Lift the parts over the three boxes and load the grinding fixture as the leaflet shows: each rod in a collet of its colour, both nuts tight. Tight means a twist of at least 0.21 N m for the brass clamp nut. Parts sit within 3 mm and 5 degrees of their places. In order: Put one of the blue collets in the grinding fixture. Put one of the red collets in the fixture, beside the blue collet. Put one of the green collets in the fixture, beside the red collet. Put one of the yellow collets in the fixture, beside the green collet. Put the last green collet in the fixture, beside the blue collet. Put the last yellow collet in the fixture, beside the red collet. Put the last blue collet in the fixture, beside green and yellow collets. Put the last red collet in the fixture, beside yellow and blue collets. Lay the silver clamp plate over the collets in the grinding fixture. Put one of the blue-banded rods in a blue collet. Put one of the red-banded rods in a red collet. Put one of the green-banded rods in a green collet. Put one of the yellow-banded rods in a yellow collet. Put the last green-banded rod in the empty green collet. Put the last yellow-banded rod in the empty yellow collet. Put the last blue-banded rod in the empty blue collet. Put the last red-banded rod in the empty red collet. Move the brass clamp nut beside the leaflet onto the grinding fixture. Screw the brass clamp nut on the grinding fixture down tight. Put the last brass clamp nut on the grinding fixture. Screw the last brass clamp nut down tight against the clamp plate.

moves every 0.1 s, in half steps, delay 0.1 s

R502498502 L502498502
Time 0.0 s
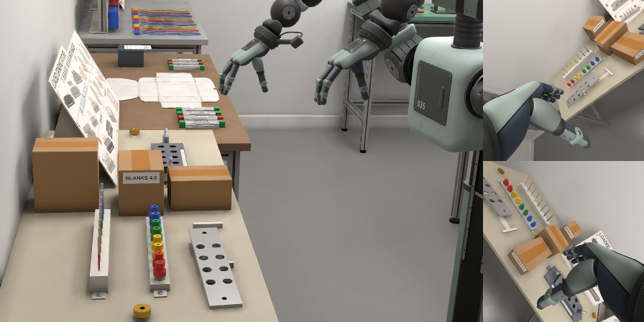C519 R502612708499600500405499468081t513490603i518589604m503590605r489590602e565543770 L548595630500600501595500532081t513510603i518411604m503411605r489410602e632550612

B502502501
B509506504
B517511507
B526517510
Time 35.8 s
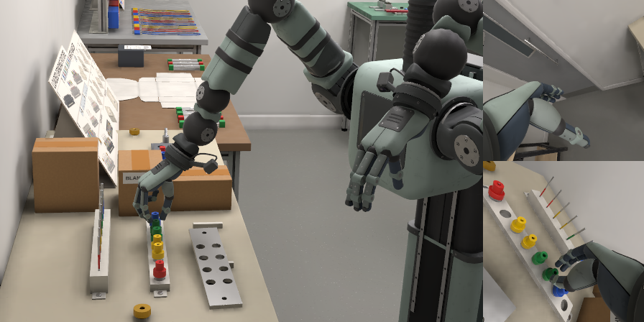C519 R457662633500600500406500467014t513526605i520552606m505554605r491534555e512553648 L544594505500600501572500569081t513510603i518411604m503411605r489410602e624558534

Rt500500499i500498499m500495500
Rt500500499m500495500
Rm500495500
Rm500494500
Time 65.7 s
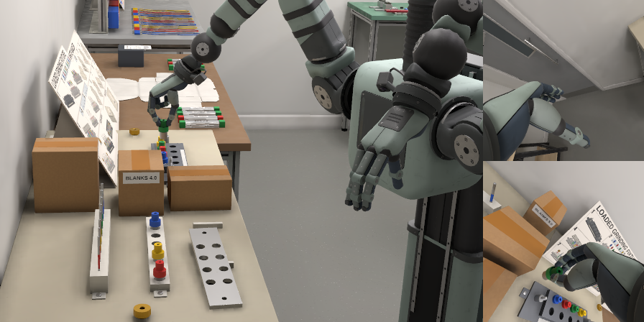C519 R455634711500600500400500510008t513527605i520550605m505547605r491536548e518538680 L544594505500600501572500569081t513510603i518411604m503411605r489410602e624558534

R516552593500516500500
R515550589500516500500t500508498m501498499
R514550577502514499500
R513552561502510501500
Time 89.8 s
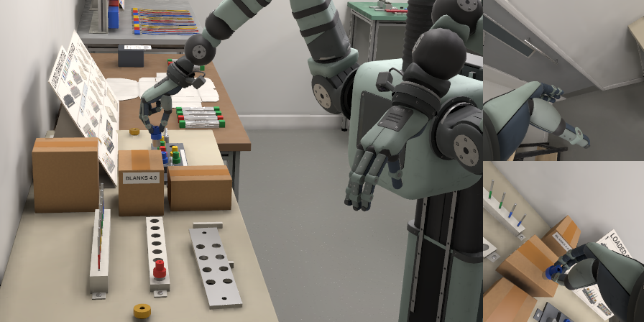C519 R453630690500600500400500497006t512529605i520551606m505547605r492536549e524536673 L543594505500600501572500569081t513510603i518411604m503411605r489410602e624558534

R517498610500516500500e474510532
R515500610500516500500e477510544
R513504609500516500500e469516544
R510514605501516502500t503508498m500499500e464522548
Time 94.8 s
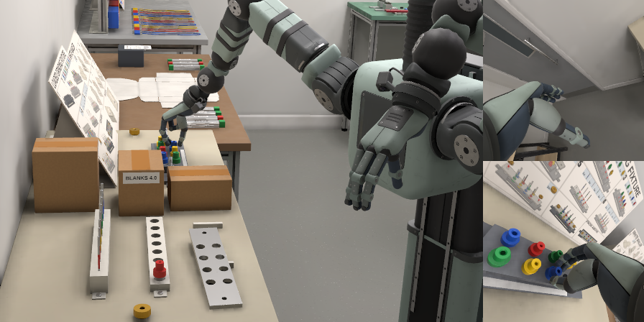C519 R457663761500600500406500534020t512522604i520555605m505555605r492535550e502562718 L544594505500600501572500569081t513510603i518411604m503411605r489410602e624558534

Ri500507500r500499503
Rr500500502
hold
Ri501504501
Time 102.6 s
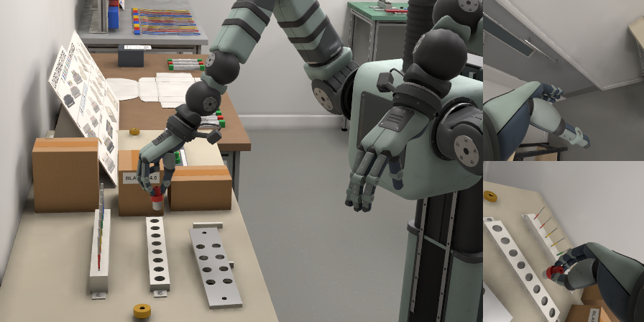C519 R459643629500600499405499468008t513529604i520551605m506549605r492535549e514542668 L544594505500600501572500569081t513510603i518411604m503411605r489410602e624558534

R489462605500516500500
R491464605500516500500
R489464605500516500500
R488468603500518500500
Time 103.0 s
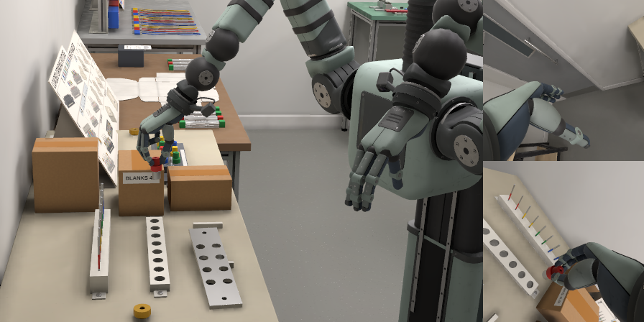C519 R456635651500600499402499479008t513529604i520551605m506549605r492535549e520537685 L544594505500600501572500569081t513510603i518411604m503411605r489410602e624558534

R489478607502516499500e531490535
R490486609502512499500e531484491
R492492609500512500500e524486474
R494494608500514500500e510494485
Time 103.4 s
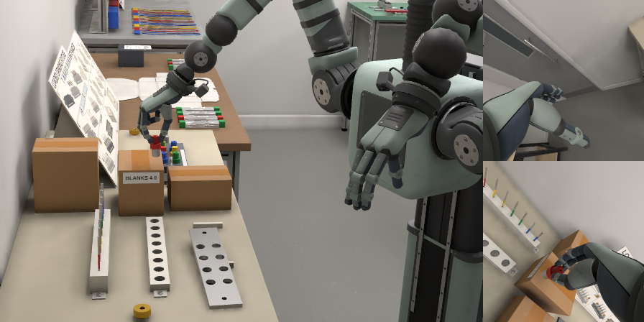C519 R454631671500600500401500489008t513529604i520551605m506549605r492535549e526534692 L544594505500600501572500569081t513510603i518411604m503411605r489410602e624558534

R499498611502516499500e504500499
R505498613500516500500e500502508
R512500613500516500500e497502511
R515500610500516500500e490504503
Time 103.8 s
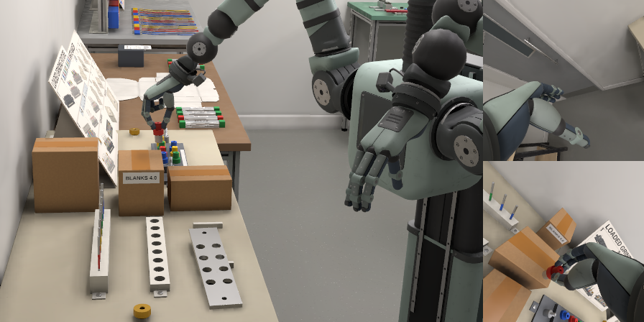C519 R454631697500600499400500501008t513529604i520551605m506549605r492535549e528534692 L543594505500600501572500569081t513510603i518411604m503411605r489410602e624558534

R519500609500516500500e479508493
R518498607502516501500e471512494
R511498609502516501500e461518501
R504502609500514500500e449528511
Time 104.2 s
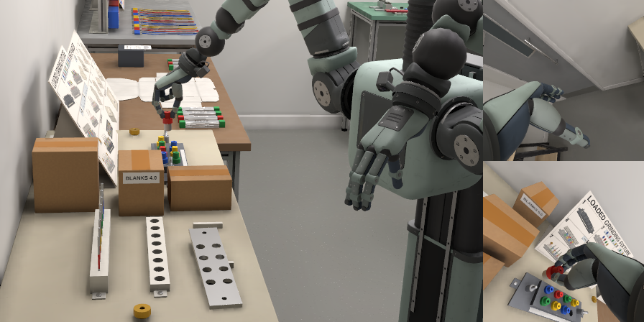C519 R457631721500600500401500513008t513529604i520551605m506549605r492535549e525535692 L544594505500600501572500569081t513510603i518411604m503411605r489410602e624558534

R501512610500514500500e437538520
R498524609500516500500e434546531
R498536602500516500500e448550550
R499546598500516500500e465548566
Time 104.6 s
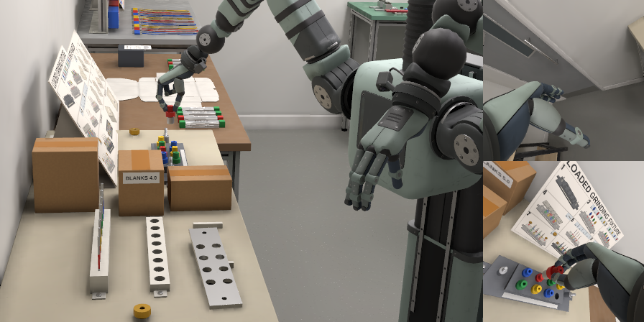C519 R456634744500600500403500524008t513529604i520551605m506549605r492535549e513542696 L543594505500600501572500569081t513510603i518411604m503411605r489410602e624558534

R499552598501516502500e475550574
R500554596501514502500
R501554583500512500500
R500552566502510499500
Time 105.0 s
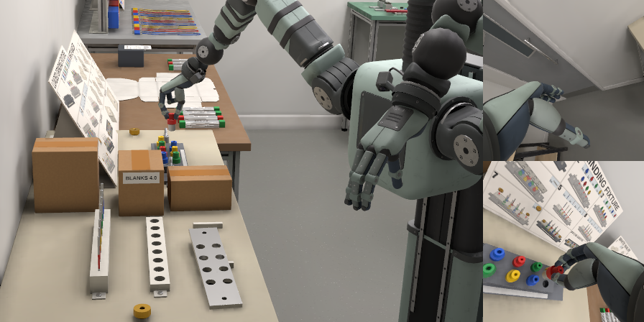C519 R456646764500600499406500534008t513529604i520551605m506549605r492535549e507553712 L544594506500600501572500569081t513510603i518411604m503411605r489410602e624558534

R501548539502506501500
R503542516
R502522501
R502506499
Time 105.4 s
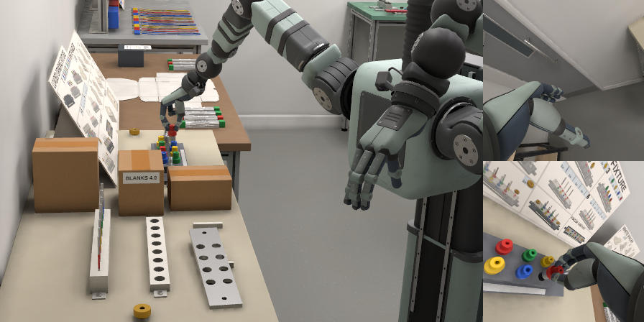C519 R455656772500600500407500537008t513529604i520551605m506549605r492535549e505562721 L543594506500600501572500569081t513510603i518411604m503411605r489410602e624558534

hold
hold
R504504499
R506510500
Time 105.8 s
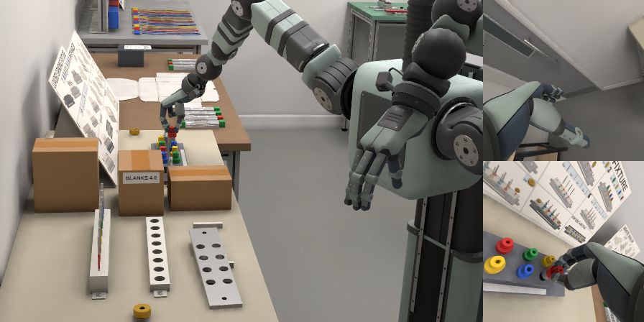C519 R455657772500600500407500537008t513529604i520551605m506549605r492535549e505563721 L543594506500600501572500569081t513510603i518411604m503411605r489410602e624558534

R504514501
R502514499
hold
R504500499
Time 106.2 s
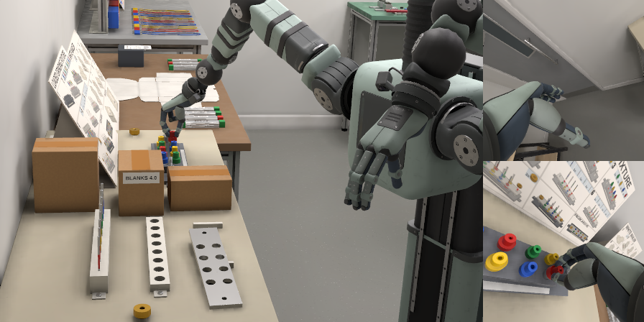C519 R456660772500600500407500537008t513529604i520551605m506549605r492535549e504565722 L543594506500600501572500569081t513510603i518411604m503411605r489410602e624558534

hold
hold
R502510499
R502522499
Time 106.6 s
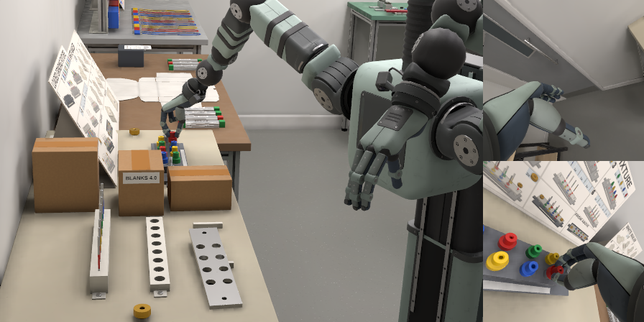C519 R456660772500600500407500537008t513529604i520551605m506549605r492535549e504565722 L543594506500600501572500569081t513510603i518411604m503411605r489410602e624558534

R502518501
R502504499
hold
hold
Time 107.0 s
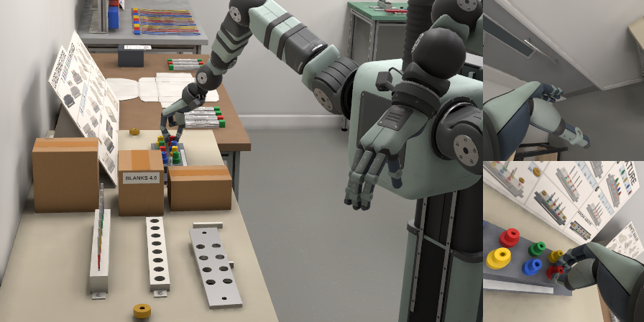C519 R456663772500600500407500537008t513529605i520551605m506549605r492535549e503567723 L543594506500600501572500569081t513510603i518411604m503411605r489410602e624558534

hold
hold
Rt501504499i499498499m500498499
Rt500501500i500500501m500499500
Rt500499500i500501500m500501500
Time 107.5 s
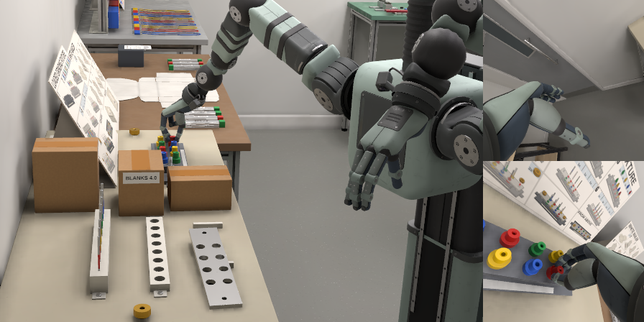C519 R456663772500600500407500537008t513529605i520551605m506549605r492535549e503567723 L543594505500600501572500569081t513510603i518411604m503411605r489410602e624558534

hold
Rt500499499i500501499m500502500
Rt500499500i500502500m500502500
Rt500495500i500506500m500507500
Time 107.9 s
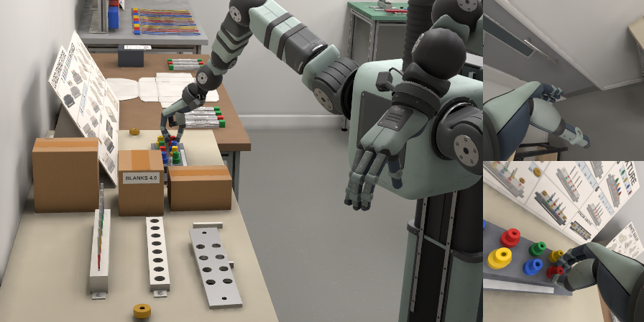C519 R456663772500600500407500537011t512527605i520551605m506550605r492535549e503567723 L543594505500600501572500569081t513510603i518411604m503411605r489410602e624558534

Rt500492500i500511500m500512500r500499503
Rt500490500i500516500m500516500r500499504
Rt500489500i500521500m500512500r500499505
Rt500488500i500524499m500510500r500500504
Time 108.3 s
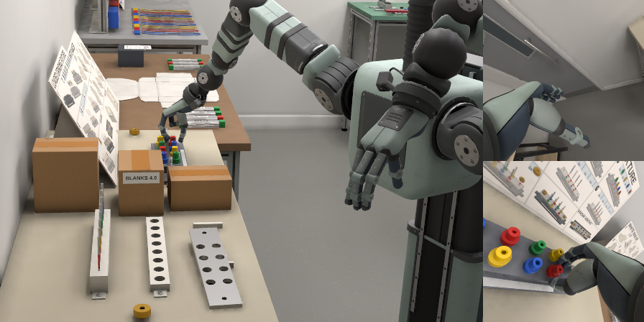C519 R456663772500600500407500538031t512518605i519561605m506563605r492534552e503567723 L544594506500600501572500569081t513510603i518411604m503411605r489410602e624558534

Rt500488500i500524498m500508501
Rt500488500i500527497m500510501
Rt500488500i501513499m500510500
Rt500491500i501499502m500509500
